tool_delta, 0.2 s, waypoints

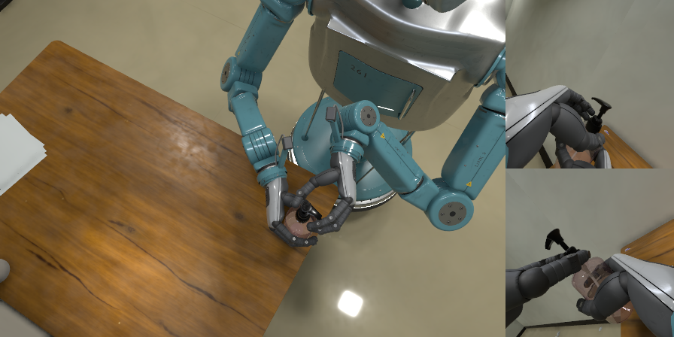R 124 832 228, 83 13 -54, -54 -1 -84, 17, tips 15 26 122, 20 64 123, 3 53 124. L 99 764 250, -82 26 -52, -51 12 86, 38, tips 15 -20 124, 21 -74 125, 4 -74 125. Camera 950, 0 91 41, 100 0 0

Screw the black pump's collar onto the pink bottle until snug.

R500501499499500500485t502522494i500491498m501492497 L501501501504499499500t500500500i500500500m500500500
